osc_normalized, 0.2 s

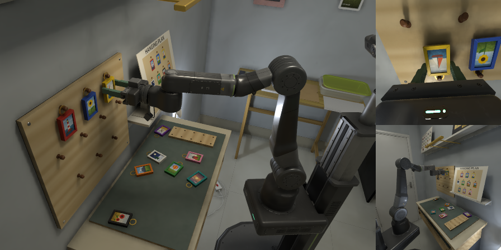R 748 -124 486, 93 -38 0, 38 93 0, 57. Base. Camera 574 741 953, -10 -80 -59, -100 8 6

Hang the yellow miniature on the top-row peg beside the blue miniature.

[0.006, -0.002, -0.020, 0.000, 0.000, 0.000, 0.14, 0.000, 0.000, 0.000]
